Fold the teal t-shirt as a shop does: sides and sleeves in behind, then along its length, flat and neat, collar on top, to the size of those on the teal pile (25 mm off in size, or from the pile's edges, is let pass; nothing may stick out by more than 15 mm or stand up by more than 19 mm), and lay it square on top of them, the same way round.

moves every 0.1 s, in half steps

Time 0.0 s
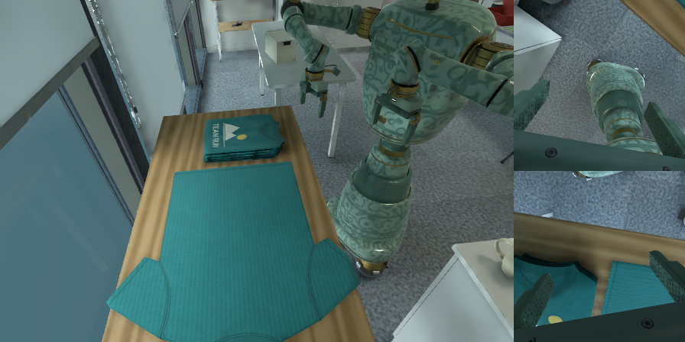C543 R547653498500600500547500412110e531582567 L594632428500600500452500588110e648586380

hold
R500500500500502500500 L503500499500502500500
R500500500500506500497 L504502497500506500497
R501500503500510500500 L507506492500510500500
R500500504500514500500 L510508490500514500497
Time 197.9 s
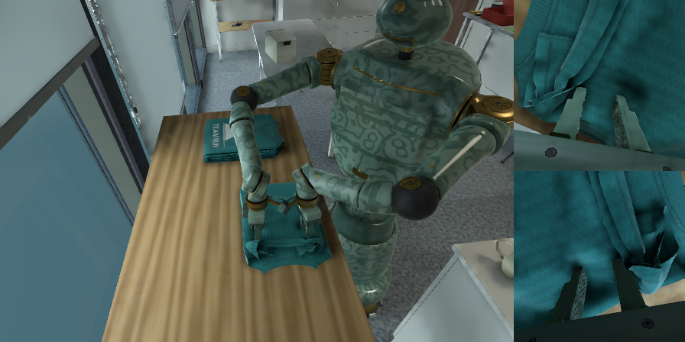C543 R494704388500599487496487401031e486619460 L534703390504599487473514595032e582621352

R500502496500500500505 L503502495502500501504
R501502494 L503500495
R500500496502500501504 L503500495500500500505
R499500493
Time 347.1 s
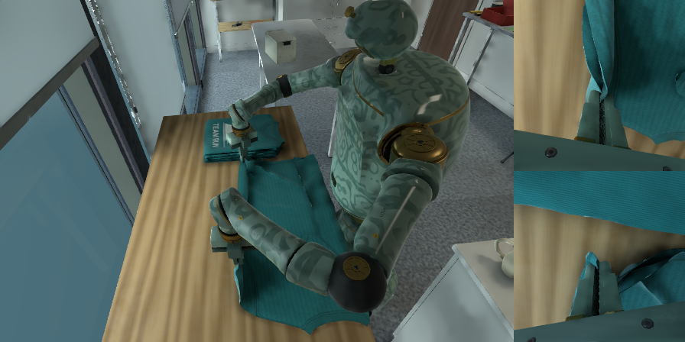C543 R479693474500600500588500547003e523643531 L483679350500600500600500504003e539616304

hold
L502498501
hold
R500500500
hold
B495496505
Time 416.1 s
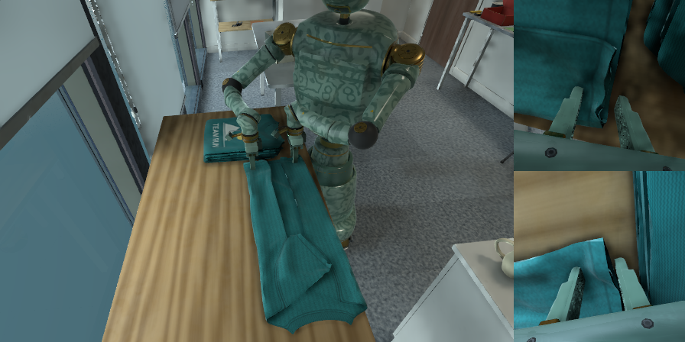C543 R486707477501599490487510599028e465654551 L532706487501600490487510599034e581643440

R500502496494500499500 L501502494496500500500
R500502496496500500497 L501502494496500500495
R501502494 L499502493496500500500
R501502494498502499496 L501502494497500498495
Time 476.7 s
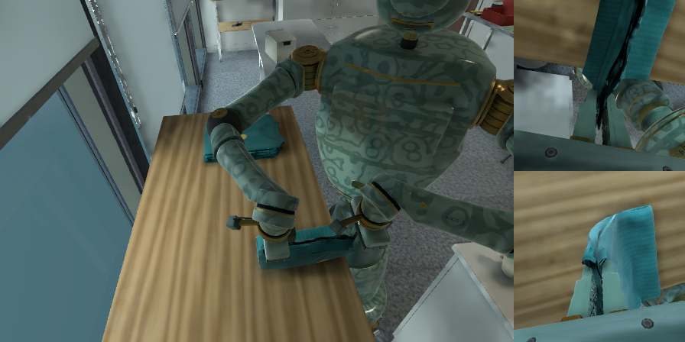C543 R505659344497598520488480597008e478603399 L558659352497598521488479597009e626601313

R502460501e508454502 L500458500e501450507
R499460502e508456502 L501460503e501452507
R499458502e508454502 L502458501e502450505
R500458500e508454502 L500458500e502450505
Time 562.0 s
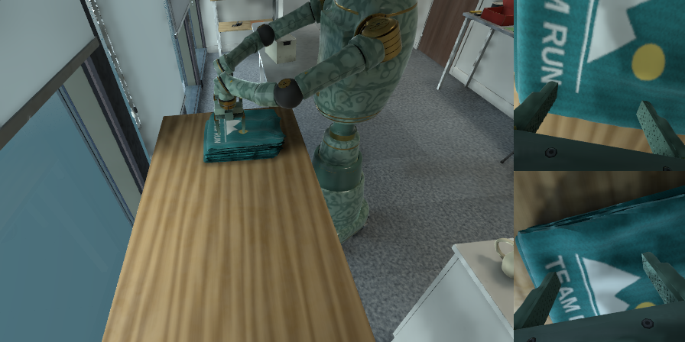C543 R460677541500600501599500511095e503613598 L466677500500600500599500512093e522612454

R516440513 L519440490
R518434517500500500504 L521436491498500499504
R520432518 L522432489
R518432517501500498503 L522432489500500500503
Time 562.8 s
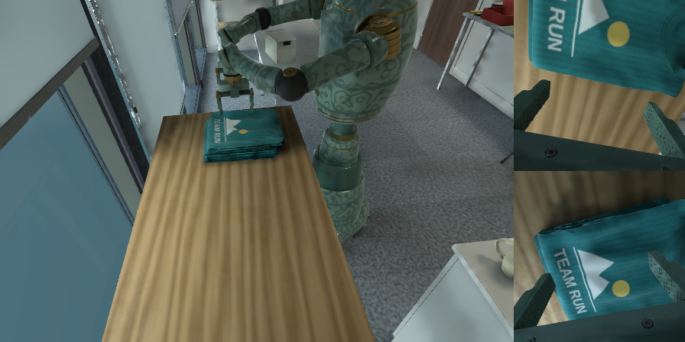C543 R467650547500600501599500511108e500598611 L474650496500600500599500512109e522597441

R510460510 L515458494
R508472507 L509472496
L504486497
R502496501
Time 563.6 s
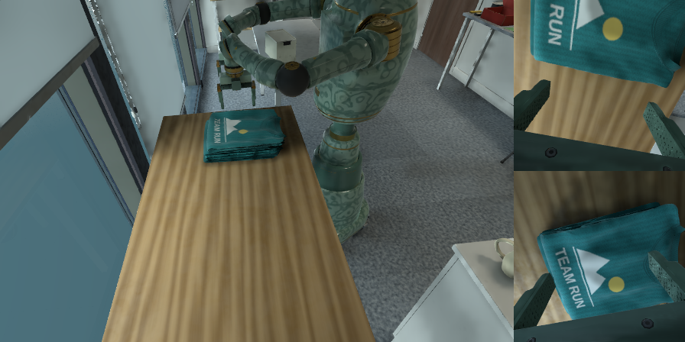C543 R469645548500600501599500511108e500594613 L476645495500600500599500512109e523593438

R500532500e493510505 L500534500e493512496
R500548500e490524506 L500548500e491526495
R500554500e491534504 L500554500e491536495
R502546501e491534504 L502546501e491536495
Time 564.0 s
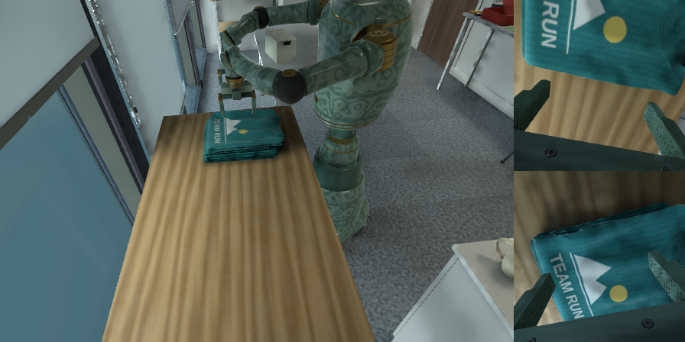C543 R469655548500600501599500511108e498598614 L476655495500600500599500512109e521598437

R502540501e491532504 L502540501e491532495
R502538501e491532504 L501538498e491532495
R500538500e491530504 L501538498e491532495
R500536500e489528503 L502534501e491528495
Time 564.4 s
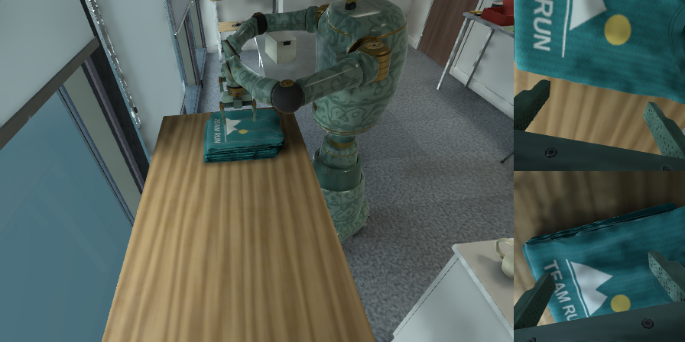C543 R469663548500600501599500511108e496605615 L476663495500600500599500512109e520605436

R502530501e488524505 L502530501e490524494
R503516502e490514506 L502518501e491514495
R502502501e495500502 L502502501
hold
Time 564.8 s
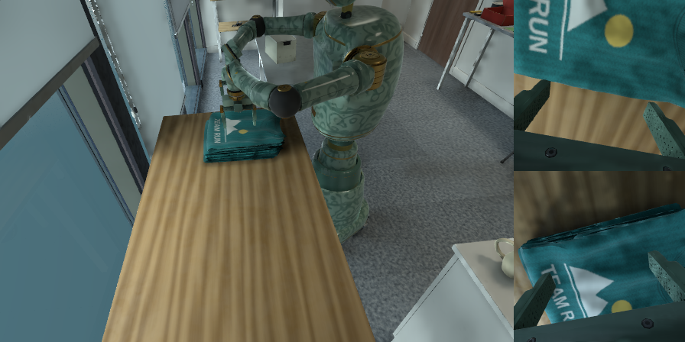C543 R469666549500600501599500511108e495608615 L476666495500600500599500512109e518608435

hold
hold
hold
R507504499500498500500 L506504501500502500500
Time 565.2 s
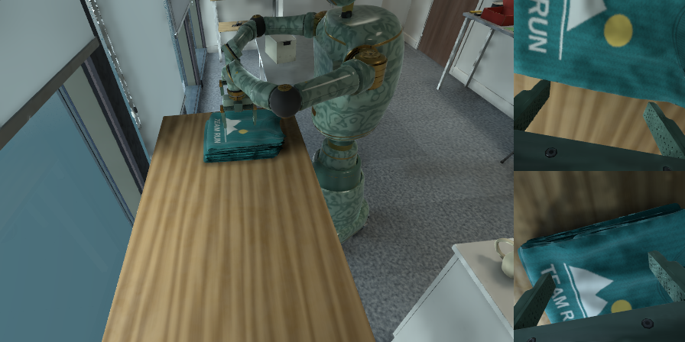C543 R469666549500600501599500511108e495608615 L476666495500600500599500512109e518608435

R515506497499496502497 L514508503500504500500
R524510497499494502500 L523512508500506500500
R531516497500490500496 L528516511499510502494
R539520496500488500500 L536520513499512502500
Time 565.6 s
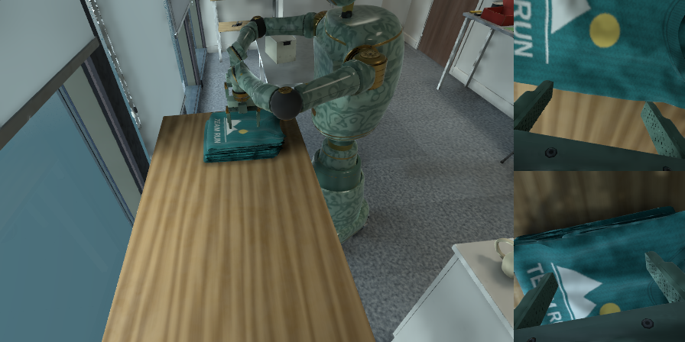C543 R474669548499600500599500517102e495609616 L481669497499600500600501506103e519609434

R543520497499488502496 L540520515500512500496
R544522495499488502500 L541520516500512500500
R544524495500488500497 L541522516501512503497
R544522495500486500500 L541522516501512503500
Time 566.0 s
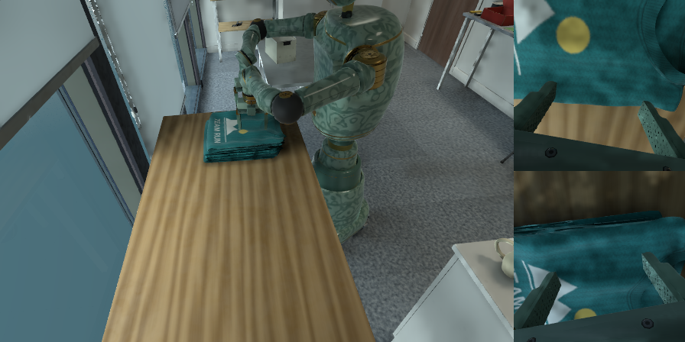C543 R483674547499600500597501526095e496613617 L490674500498600500600502497095e519612433

R544520495499486502497 L540522515500512500497
R541520496499488502500 L537520516500512500500
R536518497500490500500 L533518514500510500500
R527512497500492500500 L526512510500508500500
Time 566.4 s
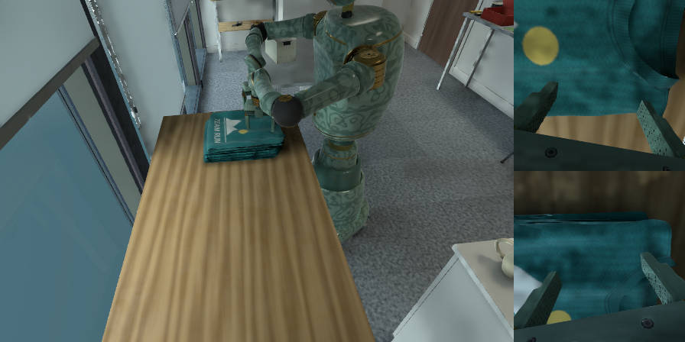C543 R490678546497600500594503533092e496616618 L496678503498600500599502490092e520615433

R518508496 L517510507500506500500
R510508499498498499500 L510508503
R503510499 L504508500
R500514500 L500512500
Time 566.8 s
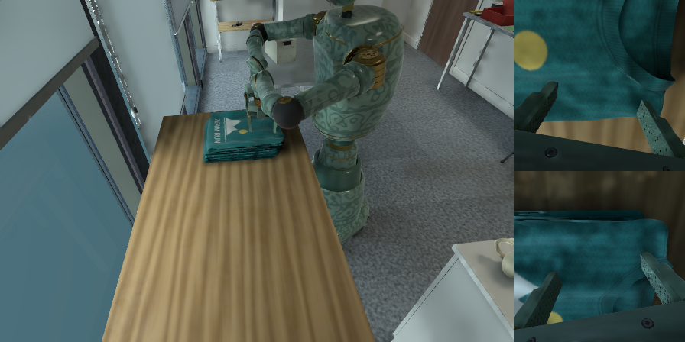C543 R493680545498600499593503535092e496617618 L499680503498600500599502488092e520617434

R500518500 L500518500
R502520501 L500520500
R502520501 L500520500
R500522500 L500520500
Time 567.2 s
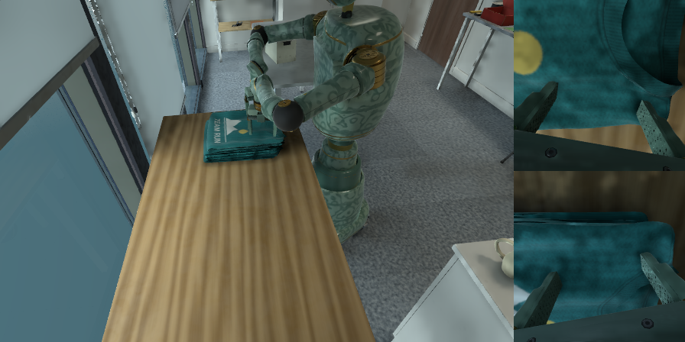C543 R493685546498600499593502536092e497620618 L499684503498600500599502488092e520620434

R500522500 L502520501
R501520498 L503520499
R502520501 L501520498500500500497
R502516501500500500497 L500516500500500500508
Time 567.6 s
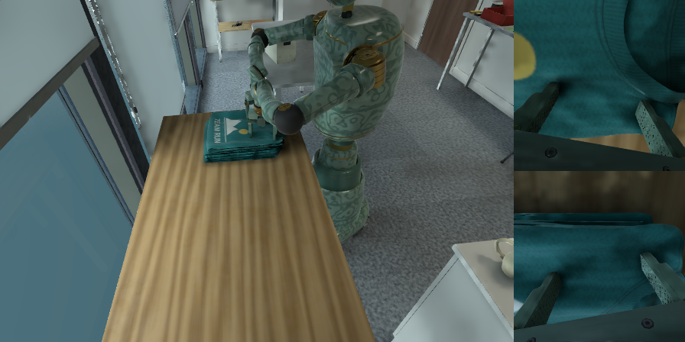C543 R493689546498600499593502536092e497623617 L499689503498600500599502488090e521622434

R500510500500500500508 L502510501
R500504500
hold
L500502500
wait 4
R500504500 L500502500
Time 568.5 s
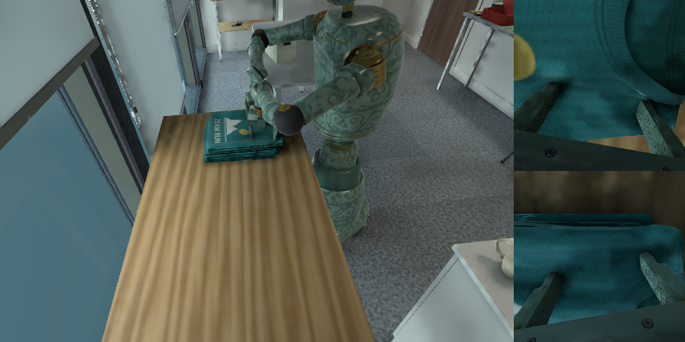C543 R493690546498600499593502536090e498624617 L499690503498600500599502488091e521623435

R500506500 L500504500
L500506500
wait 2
R500506500 L500506500
R500508500 L500508500
hold
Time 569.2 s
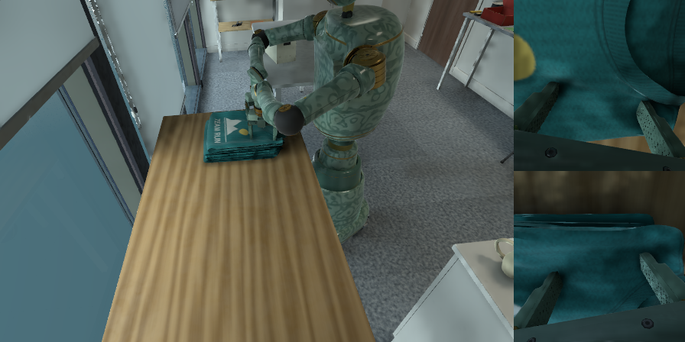C543 R493690545498600499593502536090e498624617 L499690503498600500599502488091e521624435

hold
R502506501 L503506499
R503506502 L505506498
R505506503 L507506499
R510506503 L510506499
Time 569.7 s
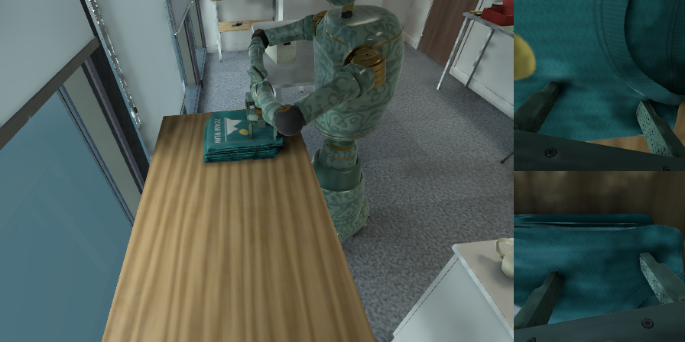C543 R493690546498600499593502536089e498624617 L499690503498600500599502488090e521624434

R510506503 L510506499
R511506504 L511506497
R511506504 L513506498
R510506503 L513506498
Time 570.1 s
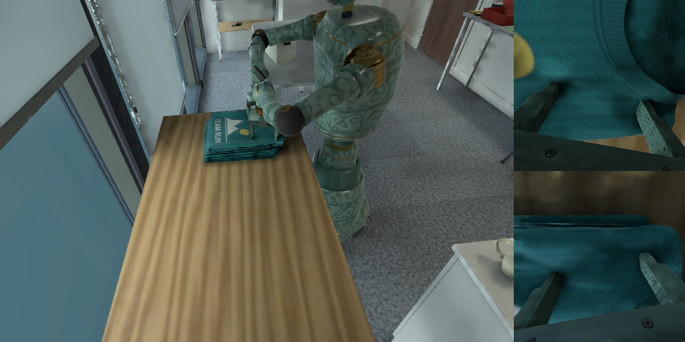C543 R494690546498600499593502536089e498624618 L500690503498600500599502488090e521624434

R507506504
hold
hold
hold
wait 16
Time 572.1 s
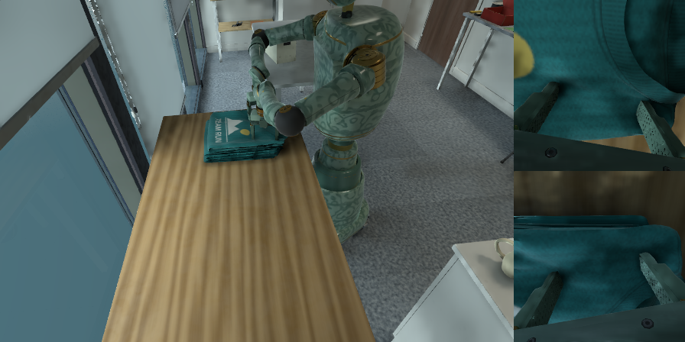C543 R495690546498600499593502535089e498624618 L501690503498600500599502488090e521624434

hold
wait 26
R505506503 L505506498
R508506502 L508506498
R510506503 L510506499
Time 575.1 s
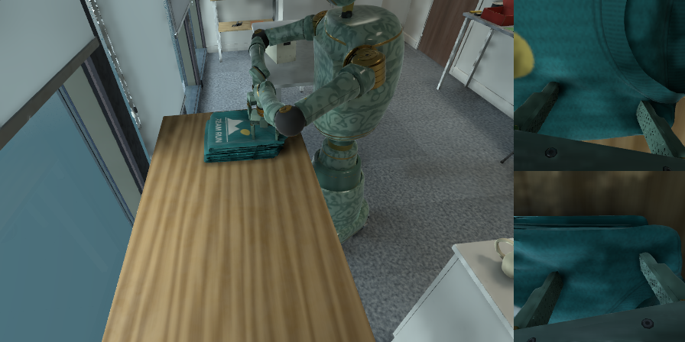C543 R495690546498600499593502535089e498624618 L501690503498600500599502488090e522624433

R511506504 L512506500
R511506504 L512506500
R510506503 L511506501
L509506500
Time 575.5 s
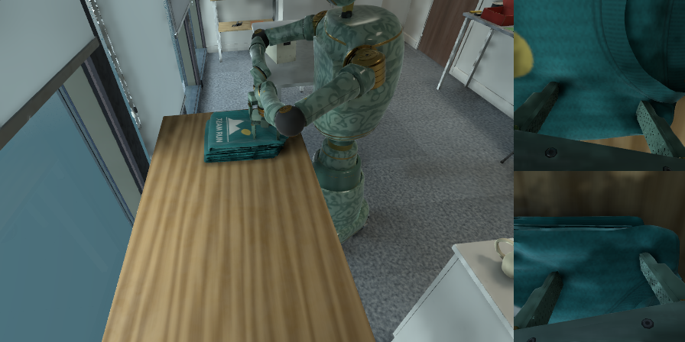C543 R496690547498600499593502535089e498624618 L502690503498600500599502488090e522624433

R506504501
hold
hold
hold
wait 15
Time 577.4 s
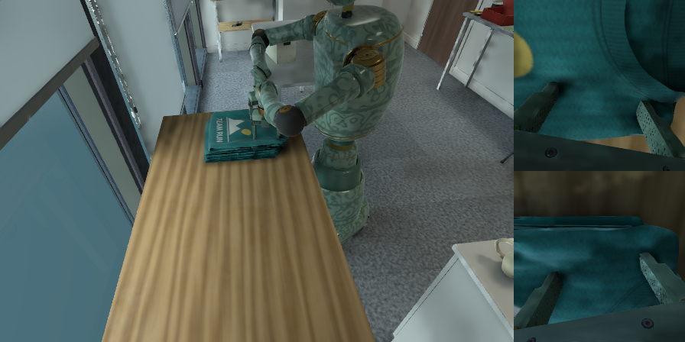C543 R496690547498600499593502536089e498624618 L502690503498600500599502488090e522624433

R503500499 L503500499
R500494500 L500496500
R500488500 L500488500
R500480500 L500480500
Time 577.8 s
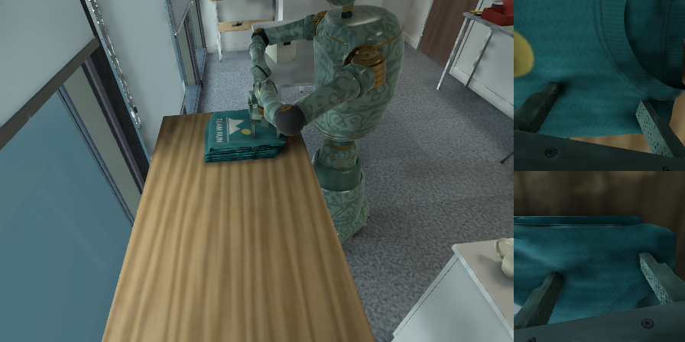C543 R496689547498600499593502536090e498623618 L502688503498600500599502488090e521623433

R500472500 L500474500
R500468500 L500470500
R500470500 L500472500
R500474500 L500476500
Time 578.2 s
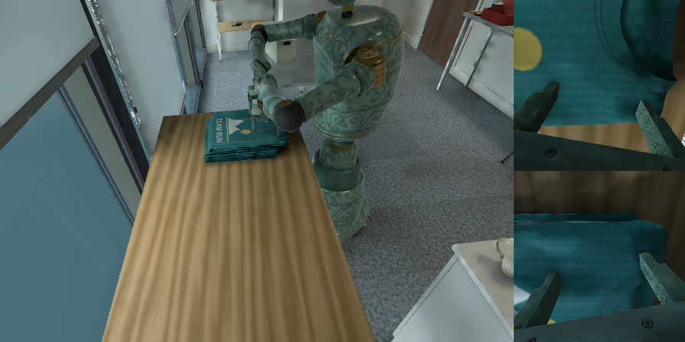C543 R496682547498600499593502535090e497619619 L502683503498600500599502488090e521619433

R494482499 L494482499500498500500
R488486498500504500497 L487486499500496500496
R476484498501508498500 L476484498501494498500
R465478497502510497496 L466478495499492497496
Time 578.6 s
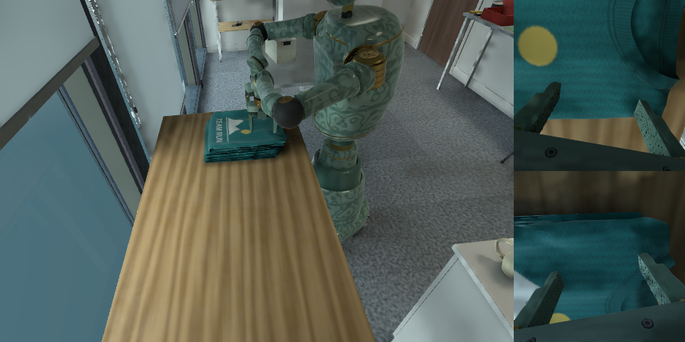C543 R492679546499600499595501532083e496616618 L498679503499600500600501491083e520616433

R457472495502510497500 L457472495499490497500
R456470494502512497496 L455470495500488496496
R453468494501512498500e495486488 L453468494500488496500
R453468494499512497496 L454468493499488497496
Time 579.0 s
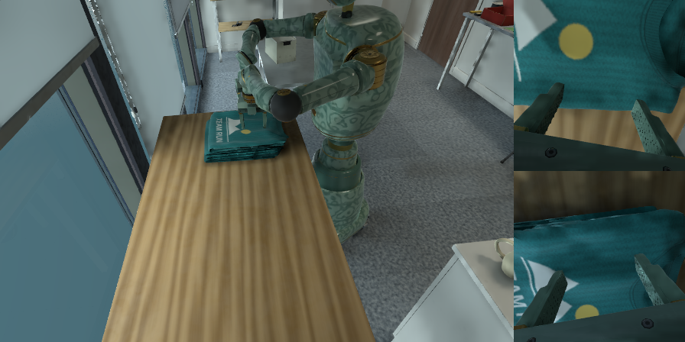C543 R483672545501600500597499524075e495612616 L489673501502600500600498499075e518611435

R453468494500512496500 L453468494499488497500
R455468495502514497497 L455468495500488496497
R457472495501512498500 L457470495499488497500
R462474495501510498500 L462474495499490497500
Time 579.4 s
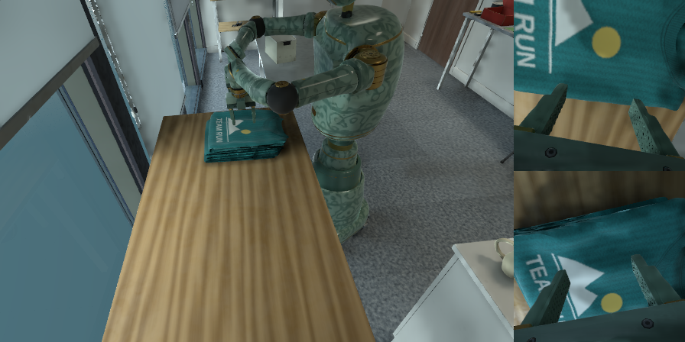C543 R473666544504600500599496515072e494608612 L479666500505600500600495508072e516607439

R472480496501508498500 L472480496501492498500
R482486499501506498500 L483488497500494500500
R492494498 L492494498
hold
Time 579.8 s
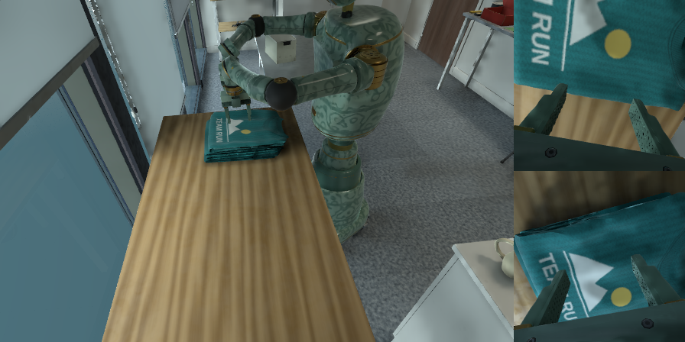C543 R469664544506600501599494512072e493606610 L476664500505600500599495512072e515605440

hold
R502500501
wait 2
B501500500
B505500500
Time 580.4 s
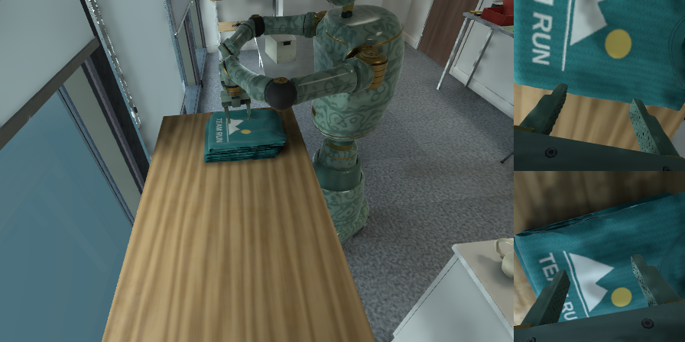C543 R469664544505600501599495512072e493606610 L475664500505600500599495511072e515605440

B510500500
B515500500
B518500500
B520500500
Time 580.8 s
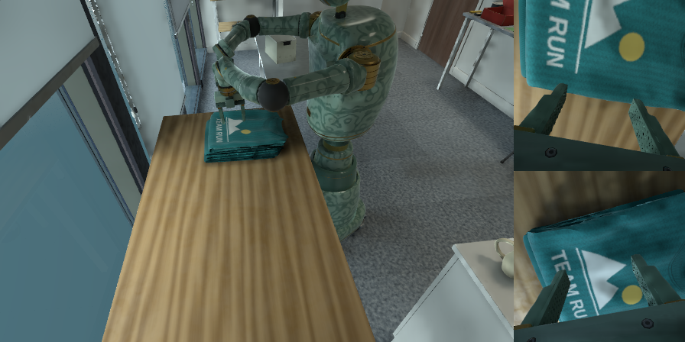C543 R463664543505600501599495512072e488606609 L469664499505600500599495511072e509605440

B519500501
B517500501
B515500500
B511500500
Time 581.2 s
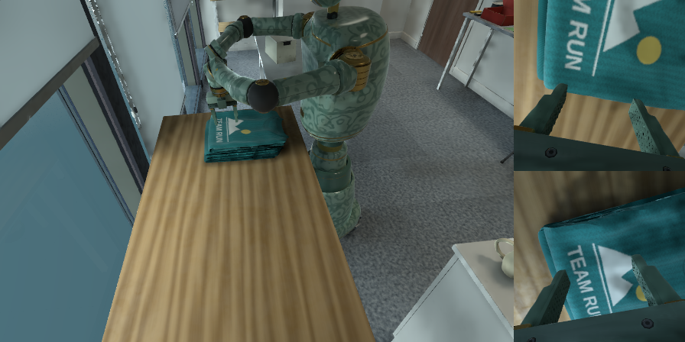C543 R456664542505600501599494512072e480606608 L462664498505600500599495512072e502605439

hold
hold
hold
R497504501500500500497 L496504500500500500497
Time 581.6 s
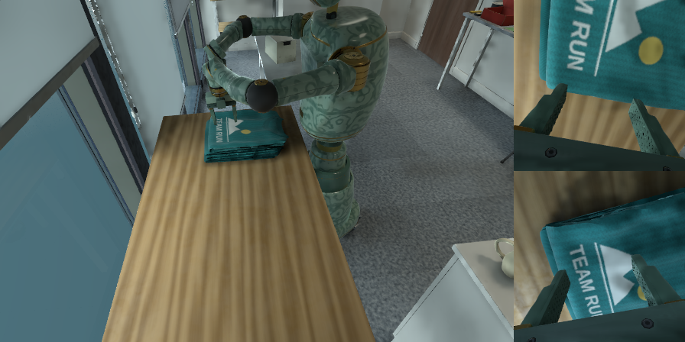C543 R455664542505600501599495512070e479606608 L462664497505600500599495512072e501605438

R487512499501500498496 L487512499501500498496
R479520497 L479520497
R474524497499500497500 L471524495501500498500
R471528495499500497500 L466528495499500497500
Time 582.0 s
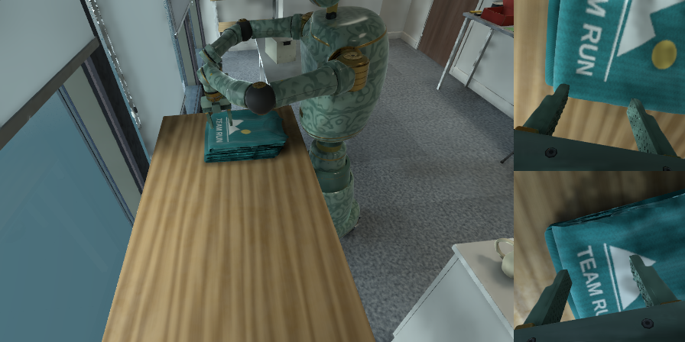C543 R451668541507600501599493512068e479609606 L457668497507600501599493512068e500608441

R468532496499500497496 L463532496499500497495
R465532497501500498500 L462534495502500497500
R468532496501500498500 L462530495502500497500
R468530496501500498500 L465530497
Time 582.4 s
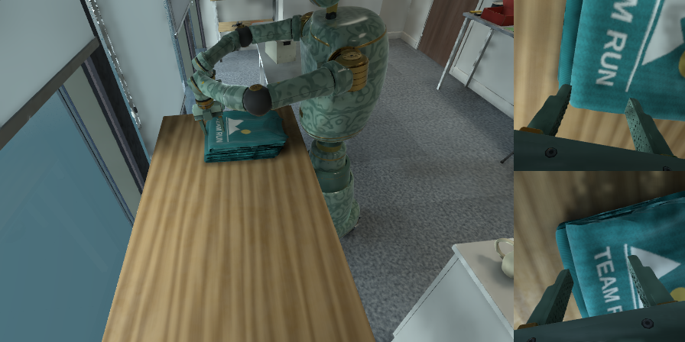C543 R443676540510599501599490512064e478614600 L448675496510599501599490511063e498613447

R471528498499500497497 L467528498500500500500
R479520497 L474520497500500500500
R486514497500500500500 L483512497500500500497
R494508499 L494508499500500500500
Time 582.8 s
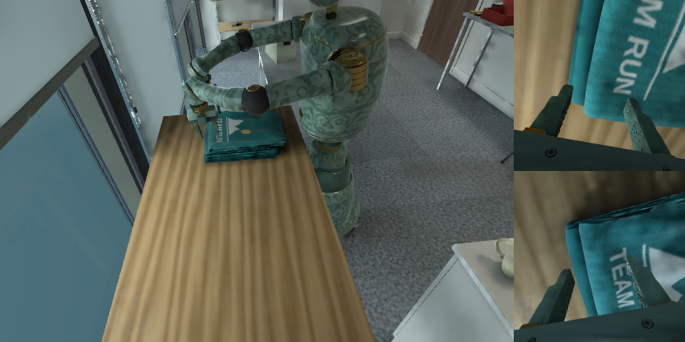C543 R439680540511599501599488512061e478617595 L443680495511599501599489511060e497616453

R497504501 L500506500
R500508500 L502508501
R500512500 L502510501
R503514499 L500514500
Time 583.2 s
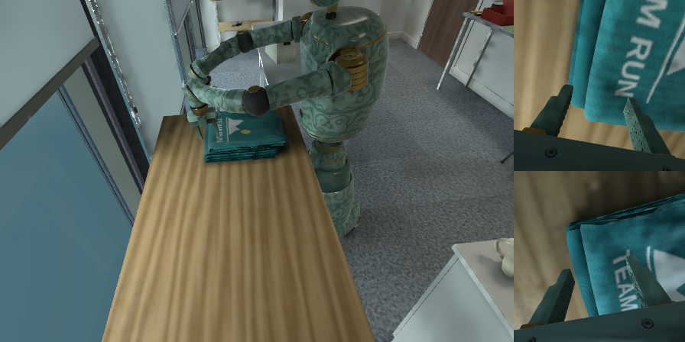C543 R439682540511599501599489512061e479618594 L443682495511599501599489511060e497618454

R503514499 L500516500
R502516501 L502516501
R500516500 L502514501
R500516500 L500514500
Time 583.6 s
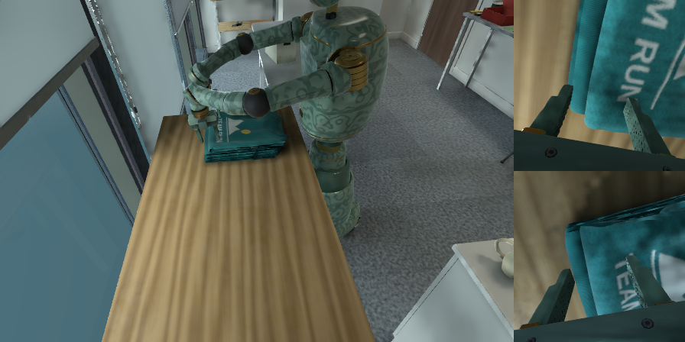C543 R439686540511599501599489512061e479620593 L443685495511599501599489511060e497620455

R502516501 L501516498
R502516501 L503516499
R500514500 L502516501
R501514498 L500514500
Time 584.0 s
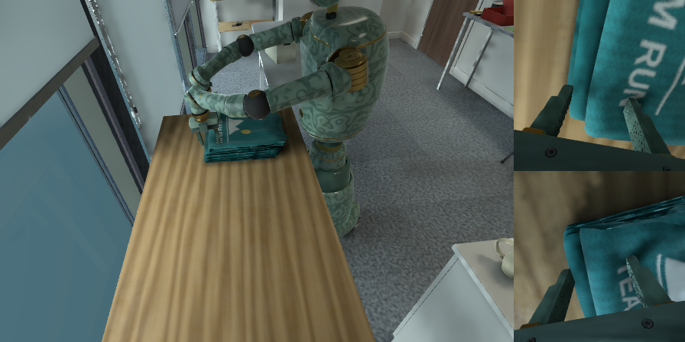C543 R439689540511599501599489512061e479622593 L443689495511599501599489511060e497622456

R502514501 L500512500
R502510501 L500508500
R500506500 L502506501
hold
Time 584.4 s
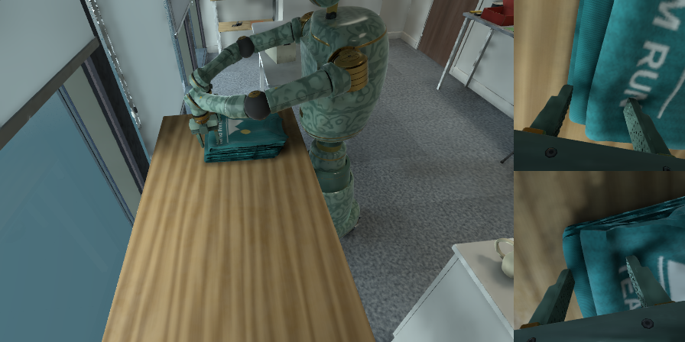C543 R439691540511599502599489512061e480624592 L443691495511599501599489511060e497623456

hold
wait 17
R502500501500500500495 L500500500500500500496
R504500500 L503500499
R504500500501500498490 L506500501501500498494
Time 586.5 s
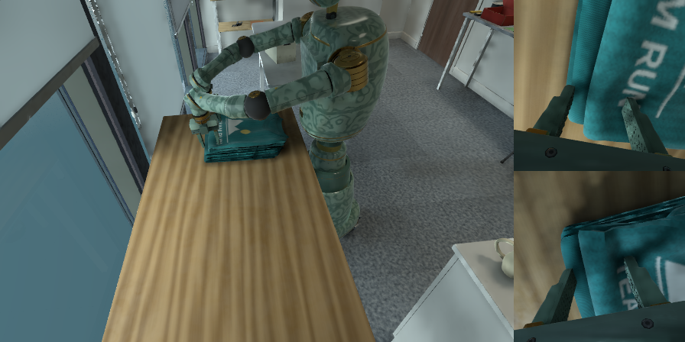C543 R439691540512599502599488512051e480624592 L443690495511599502599488511051e497623456

R504500500 L506500501
R504500500499500497495 L504500500499500497495
R506500501 L506500501499500497500
R506500501499502497494 L506500501499500497495
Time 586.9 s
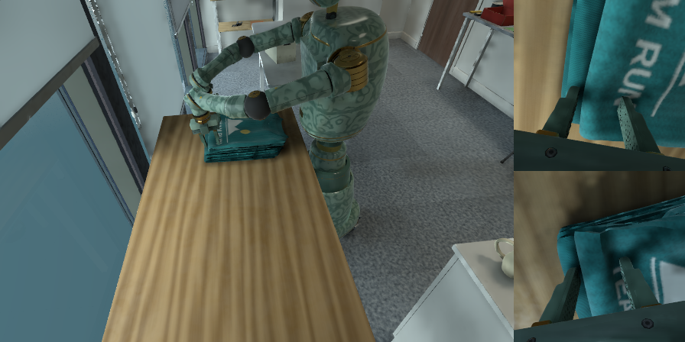C543 R440691540514599501598486512040e480624592 L444690496514599502598486511041e497623456

R506500501502502497500 L507500499500500496500
R506500501502500497494 L506500501500500496494
R506500501500500496500 L506500501502500497500
R506500501500500496495 L506500501500500496495
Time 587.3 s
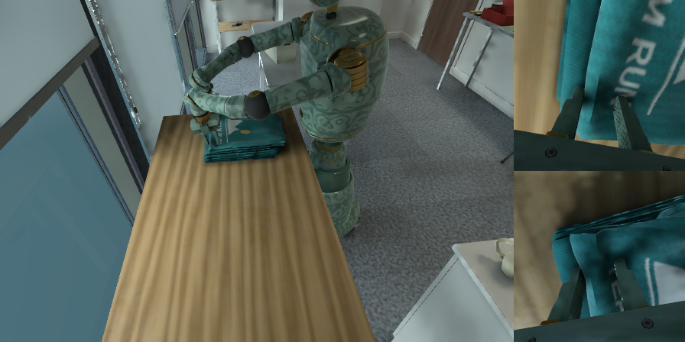C543 R442691540517599502598483511030e480624592 L446690496517599502598483511031e497623457

R507500499500500496500 L506500501500500496500
R506500501500500496496 L506500501500500496496
R506500501501500494500 L507500499501500494500
R506500501501500494500 L506500501501500494500
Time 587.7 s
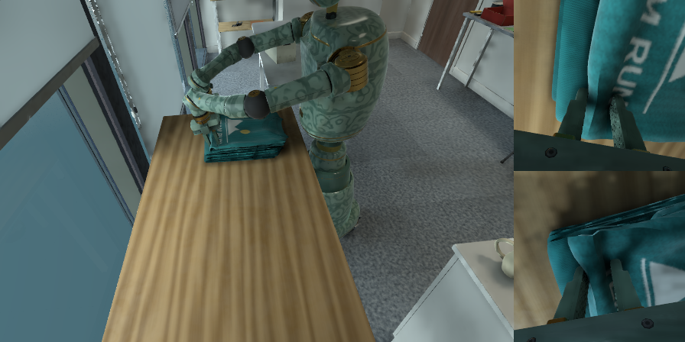C543 R443691540521598503597479511026e480624591 L447690496521598502597479511027e497623458

R504500500 L504500500
hold
hold
hold
R504500500500500496496 L504500500500500496495
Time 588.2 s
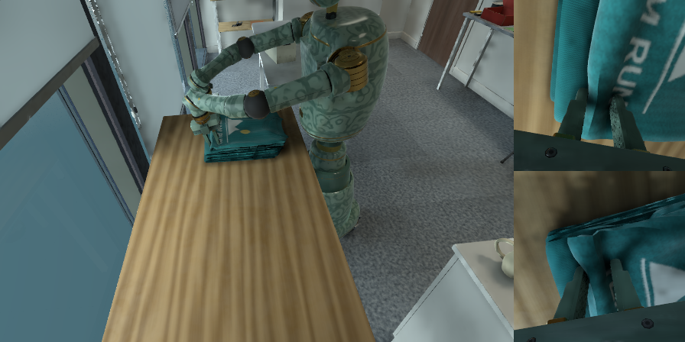C543 R443691540522598503597478511026e480624590 L447690496522598503597478511026e497623458

R506498501501500494490 L506500501501500494490
R506498501 L506500501501500494500
R506498501499500497497 L506500501499500497497
R506500501 L506498501
